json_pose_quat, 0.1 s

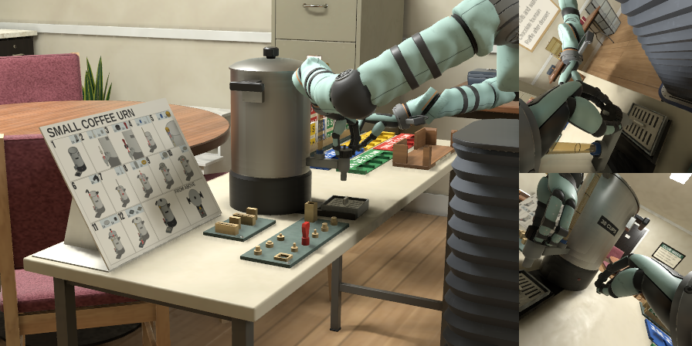R 452 -94 131, 38 38 -84, 86 18 47, 0, tips 11 37 105, 21 40 102, 2 41 103. L 430 41 148, 1 0 -100, 32 95 0, 30, tips 14 -17 105, 20 -59 105, 6 -60 105. Base. Camera -285 1744 548, 47 -85 -24, -88 -48 0
{"right": {"position": [0.452, -0.094, 0.131], "rotation": [0.043, 0.576, 0.768, 0.277], "gripper": 0.000, "thumb": [0.011, 0.037, 0.105], "index": [0.021, 0.040, 0.102], "middle": [0.002, 0.041, 0.103]}, "left": {"position": [0.430, 0.041, 0.148], "rotation": [0.004, 0.163, 0.987, -0.001], "gripper": 0.030, "thumb": [0.014, -0.017, 0.105], "index": [0.020, -0.059, 0.105], "middle": [0.006, -0.060, 0.105]}, "base": [0.000, 0.000, 0.000]}

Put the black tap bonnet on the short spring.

{"right": {"position": [0.451, -0.094, 0.132], "thumb": [0.011, 0.036, 0.104], "index": [0.021, 0.039, 0.101], "middle": [0.003, 0.041, 0.103]}, "left": {"rotation": [0.003, 0.168, 0.986, -0.002], "gripper": 0.032, "thumb": [0.012, -0.016, 0.104], "index": [0.020, -0.060, 0.105], "middle": [0.006, -0.062, 0.105]}}
